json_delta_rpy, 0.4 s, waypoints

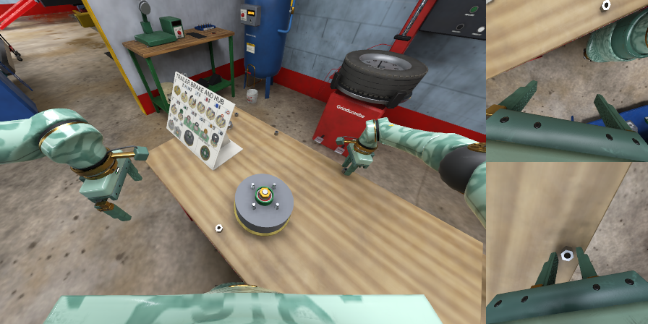R 561 -452 24, -1 0 -100, 98 -18 -1, 35. L 344 301 190, 0 0 -100, -99 -16 0, 110. Base. Head 0 50. Camera 132 0 583, 64 0 -77, 0 -100 0

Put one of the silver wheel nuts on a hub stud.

{"right": {"position": {"x": 0.2, "y": -0.1, "z": 0.5}, "rotation": {"roll": 0.0, "pitch": -0.1, "yaw": 0.0}, "grip": 0.00}, "left": {"position": {"x": 0.6, "y": 0.1, "z": -0.7}, "rotation": {"roll": 0.0, "pitch": -0.4, "yaw": -0.2}}, "base": {"forward": 0.1, "left": 0.0, "turn_left": 0.0}}
